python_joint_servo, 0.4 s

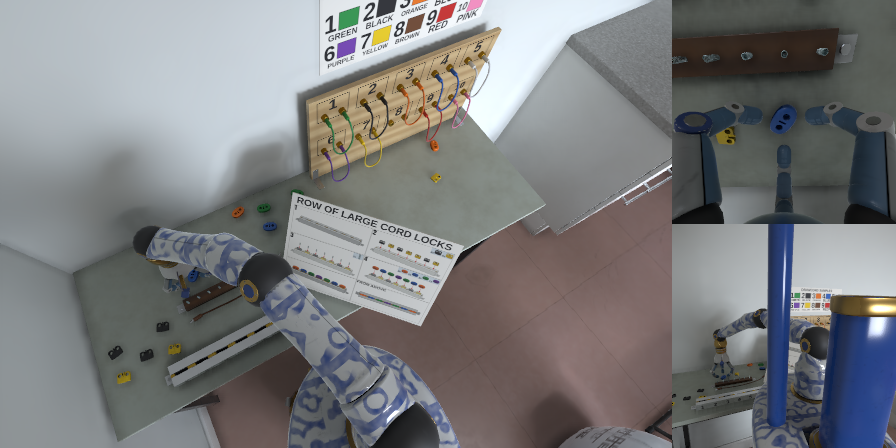R joints -22 79 39 50 -44 63 -14, 555 376 23, 0 -1 -100, 36 93 -1, 53, tips 0 -34 136, 29 17 135, -30 18 136. Torso joints 587. Base. Camera 176 105 1016, 38 -16 -91, -29 -95 4
arm.servo_j([-0.389, 1.384, 0.676, 0.867, -0.776, 1.095, -0.236])
arm.gripper.move(0.053)
arm.move_thumb(0.000, -0.034, 0.136)
arm.move_index(0.029, 0.017, 0.135)
arm.move_middle(-0.030, 0.018, 0.136)
torso.move(0.587)
base.move(0.000, 0.000, 0.000)

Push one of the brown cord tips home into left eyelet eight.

arm.servo_j([-0.391, 1.391, 0.673, 0.863, -0.778, 1.089, -0.236])
arm.move_thumb(0.000, -0.035, 0.136)
arm.move_index(0.030, 0.017, 0.135)
